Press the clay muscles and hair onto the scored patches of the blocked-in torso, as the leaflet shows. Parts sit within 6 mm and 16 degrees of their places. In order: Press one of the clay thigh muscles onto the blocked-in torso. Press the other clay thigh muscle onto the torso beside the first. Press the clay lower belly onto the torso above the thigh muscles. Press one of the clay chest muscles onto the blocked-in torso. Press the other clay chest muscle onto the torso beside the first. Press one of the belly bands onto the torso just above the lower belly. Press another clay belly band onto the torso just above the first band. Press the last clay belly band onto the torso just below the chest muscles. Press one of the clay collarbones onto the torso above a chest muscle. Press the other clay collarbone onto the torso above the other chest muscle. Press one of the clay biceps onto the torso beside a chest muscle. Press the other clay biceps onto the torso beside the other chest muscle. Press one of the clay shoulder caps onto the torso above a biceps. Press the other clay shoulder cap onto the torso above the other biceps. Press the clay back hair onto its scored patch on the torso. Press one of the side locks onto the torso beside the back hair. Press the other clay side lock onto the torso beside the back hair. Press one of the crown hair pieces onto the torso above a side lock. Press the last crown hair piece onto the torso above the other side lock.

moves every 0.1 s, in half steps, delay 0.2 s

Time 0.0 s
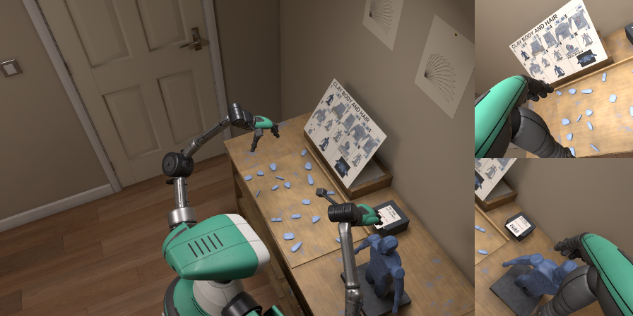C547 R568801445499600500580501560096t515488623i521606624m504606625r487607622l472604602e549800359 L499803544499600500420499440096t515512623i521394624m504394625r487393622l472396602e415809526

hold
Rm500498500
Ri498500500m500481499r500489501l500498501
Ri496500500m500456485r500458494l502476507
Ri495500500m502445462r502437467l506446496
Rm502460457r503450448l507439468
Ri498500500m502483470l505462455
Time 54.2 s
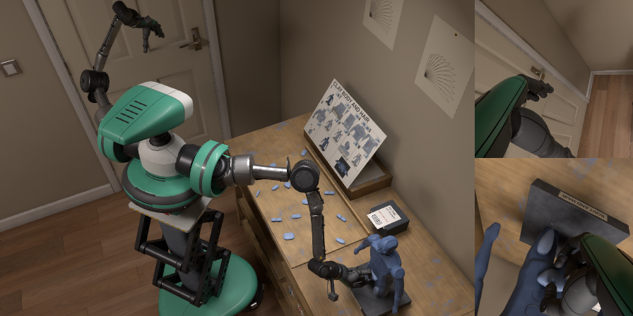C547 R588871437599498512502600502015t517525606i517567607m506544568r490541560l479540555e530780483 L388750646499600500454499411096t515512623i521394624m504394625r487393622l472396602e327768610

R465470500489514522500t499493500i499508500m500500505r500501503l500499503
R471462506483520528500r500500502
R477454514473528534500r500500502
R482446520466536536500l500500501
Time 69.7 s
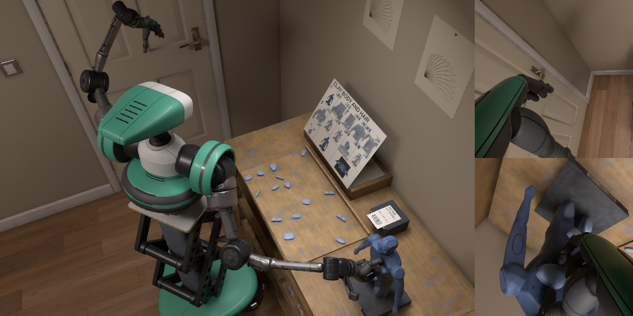C547 R593847434594499535500600503024t516519606i517573606m506544564r490541557l478541552e470836446 L388750646499600500454499411096t515512623i521394624m504394625r487393622l472396602e327768610

Rt500504499i500496499m500500503r500500503l501500503
Rt500505499i501495499m500500497r500500497l501500497
Rt500499500i500502501m500500502r500500502l500500501
R498500499t500498501r500500502
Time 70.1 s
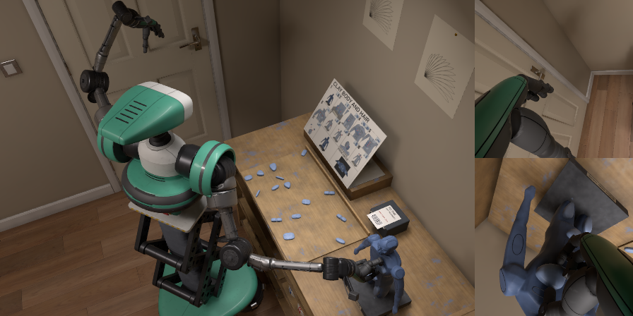C547 R593847434594499535500600503022t516521606i517572607m506543573r490540564l479539558e470836445 L388750646499600500454499411096t515512623i521394624m504394625r487393622l472396602e327768610

R490500497i499505502r500500502l500500502
R483500493i499504502r500500501l500500501
R472500489i499501500
R460500494501498498500t500499500e461504499
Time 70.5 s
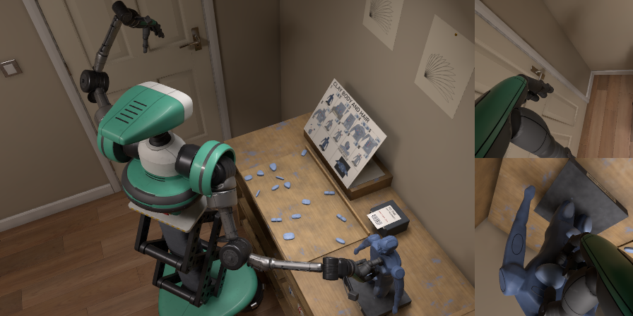C547 R592847434594499535500600503022t516521607i517573608m506543574r490540565l479539559e469837446 L388750646499600500454499411096t515512623i521394624m504394625r487393622l472396602e327768610

R446494513502496494500i500499499
R438490533502492492500
R442490554502480494500
R451492565499466496500
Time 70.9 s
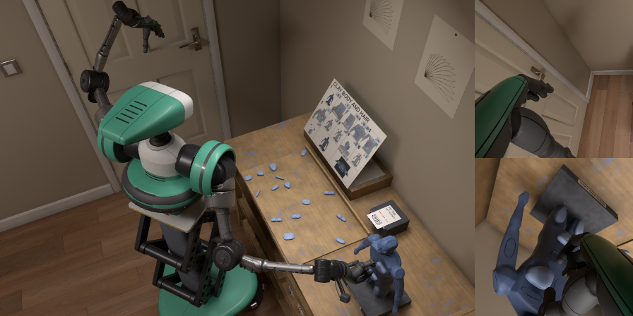C547 R585847434593498536501600503024t517520607i516574608m506543575r490540566l479539560e461838446 L388750646499600500454499411096t515512623i521394624m504394625r487393622l472396602e327768610

R462494572496450499500
R464496579494440500500
R465498590490436497500
R466502600488434492500
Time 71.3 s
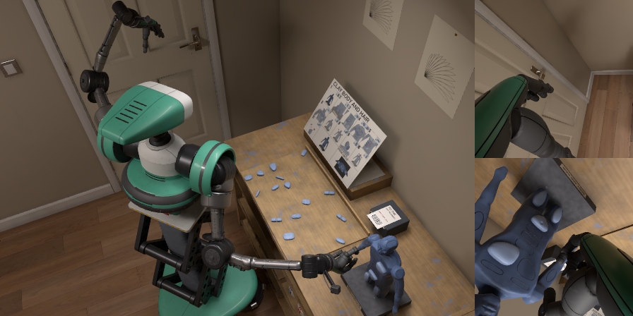C547 R573845447584495555504600503024t516520607i516574607m506543575r490540566l479539560e454839447 L388750646499600500454499411096t515512623i521394624m504394625r487393622l472396602e327768610

R467506609483434487500
R468512612480434483500
R470518614479436481500
R471520617477440479500
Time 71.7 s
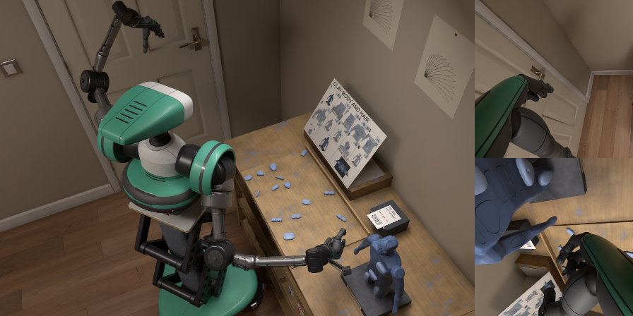C547 R565845468551498586508600497024t516520607i516574607m506543575r490540566l479539560e456838445 L388750646499600500454499411096t515512623i521394624m504394625r487393622l472396602e327768610

R472526619478442477500
R472528619476444476500
R471532619474448475500
R471534617473450473500
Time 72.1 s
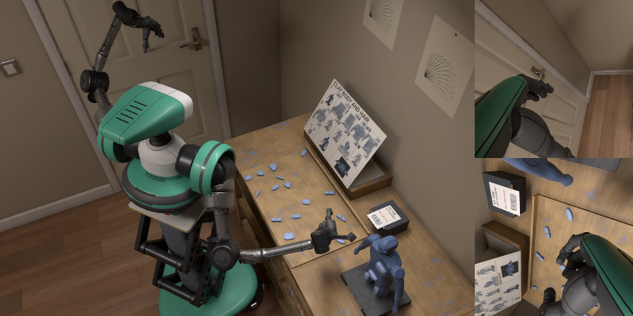C547 R557850492511508599526596489024t516520607i516574607m506543575r490540566l479539560e461838446 L388750646499600500454499411096t515512623i521394624m504394625r487393622l472396602e327768610

R469538616473452473500
R469540616473454473500
R465542617473456473500
R465542617473458473500
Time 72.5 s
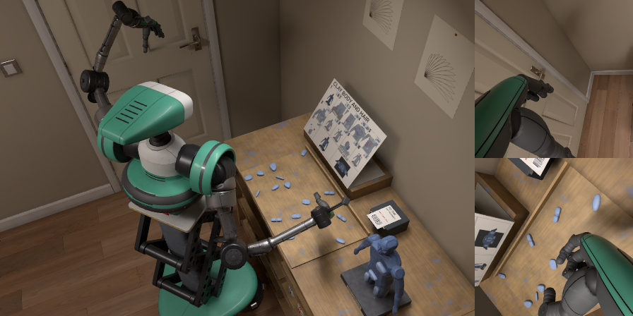C547 R549858517478528594549586486024t516520607i516574607m506543575r490540566l479539560e468838447 L388750646499600500454499411096t515512623i521394624m504394625r487393622l472396602e327768610

R462544614471458472500
R460544613471460472500
R455546614471460472500
R453546613471460472500
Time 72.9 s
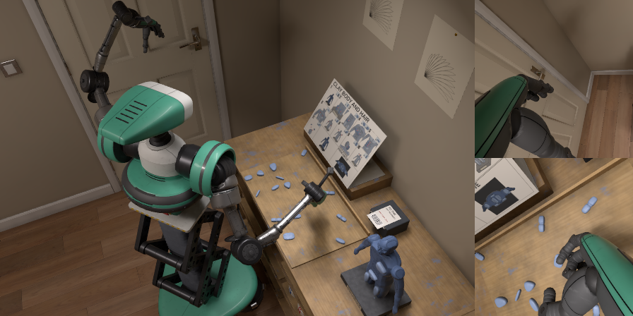C547 R541868540458551575568572489024t516520607i516574607m506543575r490540566l479539560e480838450 L388750646499600500454499411096t515512623i521394624m504394625r487393622l472396602e327768610

R449546612469460470500
R446544611468460467500
R442542610468460467500
R440540607467458465500
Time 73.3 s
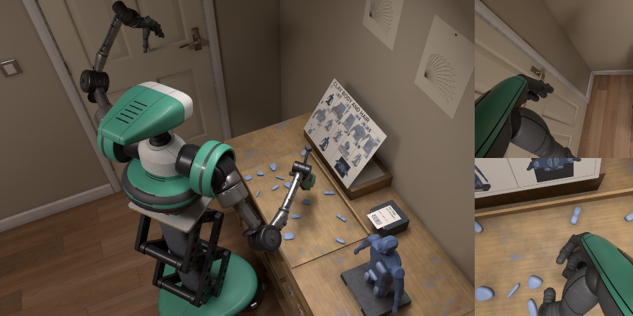C547 R531879562452573549583555499024t516520607i516574607m506543575r490540566l479539560e496837462 L388750646499600500454499411096t515512623i521394624m504394625r487393622l472396602e327768610

R436538600467458463500
R437534592468458461500
R440530580468460459500
R446526567469462457500
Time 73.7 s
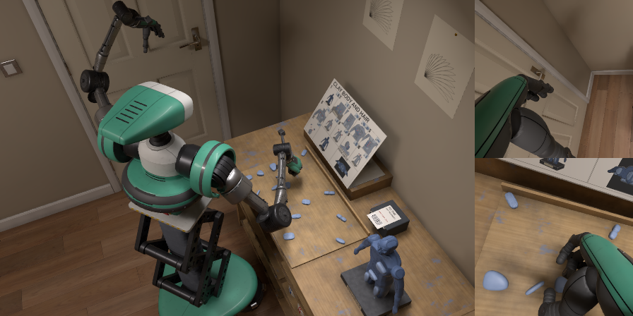C547 R519888583463592516593535515024t516520607i516574607m506543575r490540566l479539560e505839486 L388750646499600500454499411096t515512623i521394624m504394625r487393622l472396602e327768610

R455522551473466458500
R466520538476470461500
R475522526481478467500
R482524518487484475500
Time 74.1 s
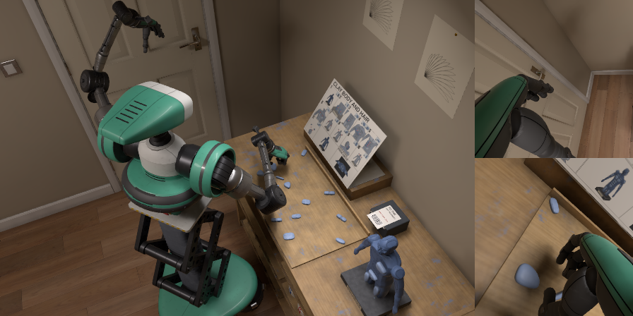C547 R509894596491599488593512536024t516520607i516574607m506543575r490540566l479539560e501842507 L388750646499600500454499411096t515512623i521394624m504394625r487393622l472396602e327768610

R491516510491490487500
R497506503497496495500
hold
hold
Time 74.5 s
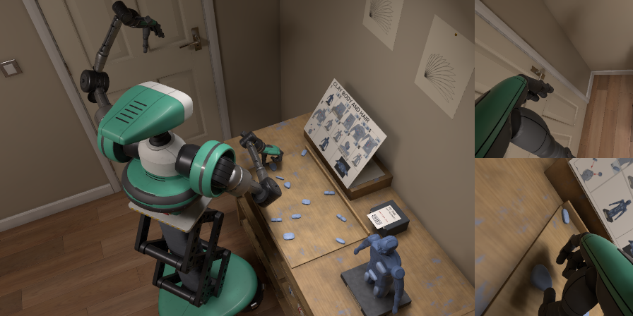C547 R506898600512597477588500547024t516520607i516574607m506543575r490540566l479539560e497842515 L388750646499600500454499411096t515512623i521394624m504394625r487393622l472396602e327768610

hold
hold
R499498498
hold
hold
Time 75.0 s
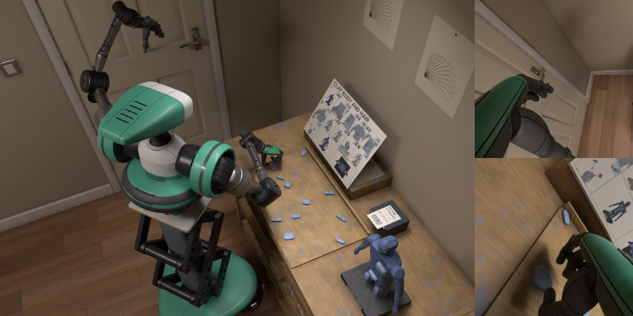C547 R506898600512597478588500547024t516520607i516574607m506543575r490540566l479539560e497842515 L388750646499600500454499411096t515512623i521394624m504394625r487393622l472396602e327768610

hold
R499518502500498500500
R501534504498494501500
R499536502
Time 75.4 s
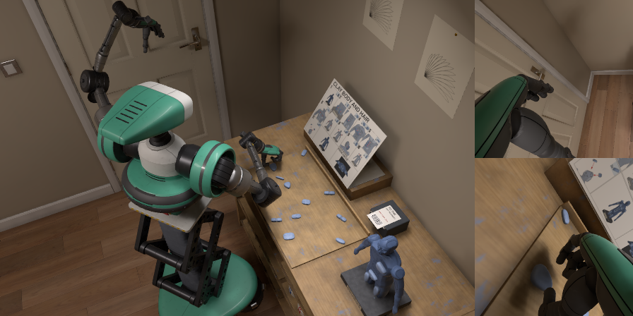C547 R506898599512597478588500547024t516520607i516574607m506543575r490540566l479539560e497842515 L388750646499600500454499411096t515512623i521394624m504394625r487393622l472396602e327768610

R500524500500498500500
R500518500
R500516500
R500510500
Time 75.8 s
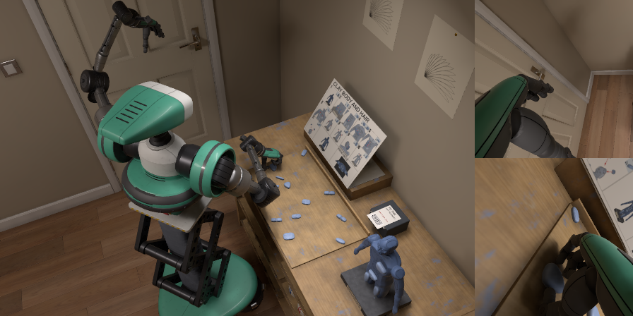C547 R506905600512597477587501549024t516520607i516574607m506543575r490540566l479539560e496843516 L388750646499600500454499411096t515512623i521394624m504394625r487393622l472396602e327768610

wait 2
Ri500501501
Rt500502500i500498501
R498502499t501504500i501496501
R498500499
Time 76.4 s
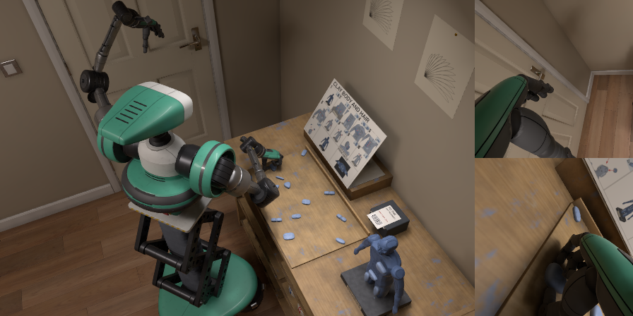C547 R506906600513597478587500549024t516520606i517574607m506543575r490540566l479539560e495843516 L388750646499600500454499411096t515512623i521394624m504394625r487393622l472396602e327768610

Rt501504500i501496501
Ri500495501
Rt500498500i500499500
Rt499500499i500498499m500500499r500500499l500500499
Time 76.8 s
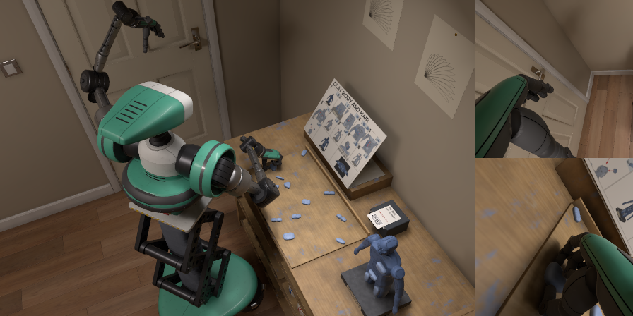C547 R506906600513597478587500549018t517524607i517570607m506543575r490540566l479539560e495843516 L388750646499600500454499411096t515512623i521394624m504394625r487393622l472396602e327768610

Rt500504498i501496498m500500497r500500497l501500497
Rt500506498i501495498
Rm500500497r500500497l501501497
Rt501506499i501494499m500500497r500500497l501500497
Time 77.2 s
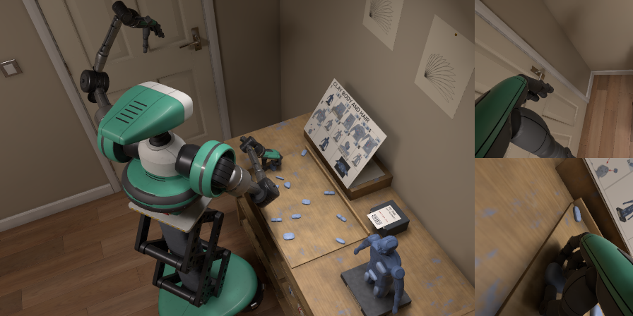C547 R506906600512597477587500549017t517524606i517569607m506543573r490540564l479539558e495843516 L388750646499600500454499411096t515512623i521394624m504394625r487393622l472396602e327768610

Rt500504500i500496500m500500497r500500497l500500498
Rt500502500i500498500m500500497r500500497l500500498
Ri500497499m500500497r500501498
Rt501503499i501496499m500500497l500501499
